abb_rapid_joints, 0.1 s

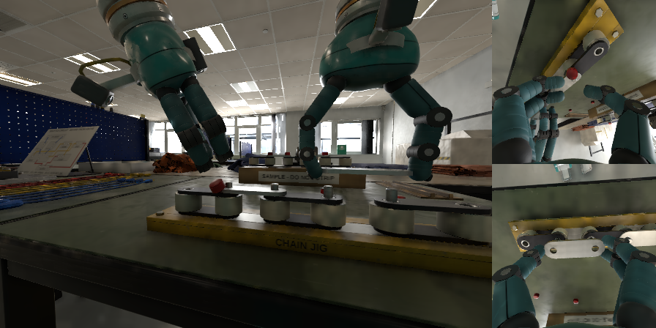R joints 130 70 -77 127 112 -88 10, 382 -121 91, 1 0 -100, 25 97 0, 85, tips 0 -53 146, 12 49 147, -12 49 146. L joints 138 74 -90 139 -91 58 120, 408 51 93, 32 -36 -87, 91 38 18, 25, tips 0 22 129, 12 -20 131, -12 -21 130. Torso joints 370. Base. Camera 184 2 101, 100 3 -5, 3 -100 0
T_ROB_R: MoveAbsJ [129.7,69.5,-77.1,127.1,111.6,-87.8,10.4], vmax, fine, tool0;
T_ROB_R: g_MoveTo 84.6;
T_ROB_R: Set_thumb [0.0,-52.9,145.6];
T_ROB_R: Set_index [11.5,49.0,146.6];
T_ROB_R: Set_middle [-11.5,48.6,146.5];
T_ROB_L: MoveAbsJ [138.3,73.8,-89.6,138.9,-91.2,57.7,119.8], vmax, fine, tool0;
T_ROB_L: g_MoveTo 25.2;
T_ROB_L: Set_thumb [0.0,21.8,129.3];
T_ROB_L: Set_index [11.5,-20.4,130.7];
T_ROB_L: Set_middle [-11.5,-20.5,130.4];
Set_torso [370.3];
Set_base [0.0,0.0,0.0];

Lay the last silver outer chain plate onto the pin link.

T_ROB_R: MoveAbsJ [129.1,69.2,-77.4,127.4,110.8,-87.3,10.8], vmax, fine, tool0;
T_ROB_R: g_MoveTo 69.7;
T_ROB_R: Set_thumb [0.0,-43.6,145.9];
T_ROB_R: Set_index [11.5,42.1,146.7];
T_ROB_R: Set_middle [-11.5,39.6,146.5];
T_ROB_L: MoveAbsJ [136.8,73.6,-90.2,139.6,-93.8,57.2,121.0], vmax, fine, tool0;
T_ROB_L: g_MoveTo 25.5;
T_ROB_L: Set_thumb [0.0,21.9,129.2];
T_ROB_L: Set_index [11.5,-20.5,130.6];
T_ROB_L: Set_middle [-11.5,-20.6,130.3];
Set_base [0.2,-0.1,0.0];
